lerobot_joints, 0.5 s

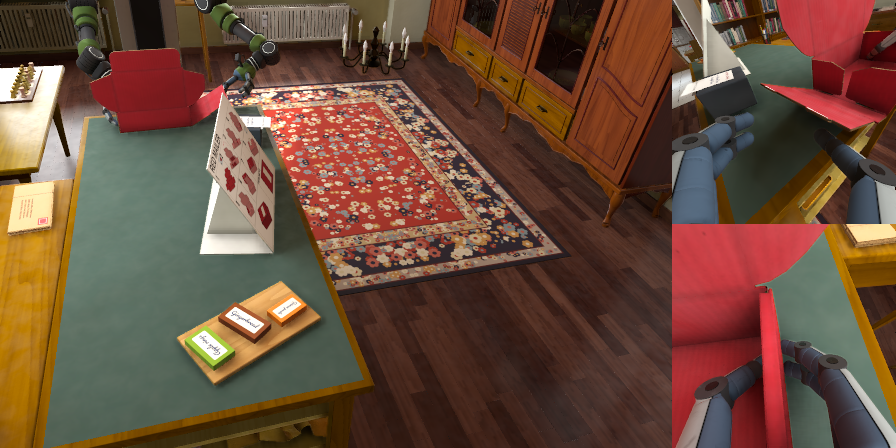R joints -5 0 78 51 -48 53, 592 -125 24, 66 -3 -75, 0 -100 3, 3, tips 0 -17 144, 12 3 147, -12 4 141. L joints 39 4 68 57 -103 -27, 505 294 69, 79 -51 -35, -60 -75 -26, 66, tips 0 42 146, 12 -41 147, -12 -41 146. Torso joints 738. Base. Camera 2434 101 942, -75 25 -61, 27 96 6
{"right_j1.pos": -4.8, "right_j2.pos": 0.1, "right_j3.pos": 77.5, "right_j4.pos": 51.3, "right_j5.pos": -47.7, "right_j6.pos": 53.0, "right_grip.pos": 3, "right_thumb_x.pos": 0.0, "right_thumb_y.pos": -16.8, "right_thumb_z.pos": 143.9, "right_index_x.pos": 11.5, "right_index_y.pos": 2.7, "right_index_z.pos": 147.5, "right_middle_x.pos": -11.5, "right_middle_y.pos": 4.3, "right_middle_z.pos": 141.4, "left_j1.pos": 39.5, "left_j2.pos": 3.9, "left_j3.pos": 68.0, "left_j4.pos": 56.6, "left_j5.pos": -103.5, "left_j6.pos": -26.9, "left_grip.pos": 52, "left_thumb_x.pos": 0.0, "left_thumb_y.pos": 42.0, "left_thumb_z.pos": 145.6, "left_index_x.pos": 11.5, "left_index_y.pos": -40.9, "left_index_z.pos": 146.6, "left_middle_x.pos": -11.5, "left_middle_y.pos": -40.7, "left_middle_z.pos": 146.3, "t1.pos": 737.7, "forward.pos": 0.0, "left.pos": 0.0, "turn_left.pos": 0.0}

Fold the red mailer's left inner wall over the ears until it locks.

{"right_j1.pos": -5.1, "right_j2.pos": -0.4, "right_j3.pos": 76.9, "right_j4.pos": 52.7, "right_j5.pos": -45.8, "right_j6.pos": 50.3, "right_grip.pos": 0, "right_thumb_x.pos": 0.0, "right_thumb_y.pos": 10.8, "right_thumb_z.pos": 128.5, "right_index_x.pos": 11.5, "right_index_y.pos": -24.5, "right_index_z.pos": 130.6, "right_middle_x.pos": -11.5, "right_middle_y.pos": -5.2, "right_middle_z.pos": 136.2, "left_j1.pos": 28.4, "left_j2.pos": -0.1, "left_j3.pos": 83.6, "left_j4.pos": 67.1, "left_j5.pos": -97.6, "left_j6.pos": 3.2, "left_grip.pos": 52, "left_thumb_x.pos": 0.0, "left_thumb_y.pos": 42.3, "left_thumb_z.pos": 145.6, "left_index_x.pos": 11.5, "left_index_y.pos": -41.5, "left_index_z.pos": 146.6, "left_middle_x.pos": -11.5, "left_middle_y.pos": -41.2, "left_middle_z.pos": 146.5, "t1.pos": 737.4, "forward.pos": 0.0, "left.pos": -0.1, "turn_left.pos": 0.0}
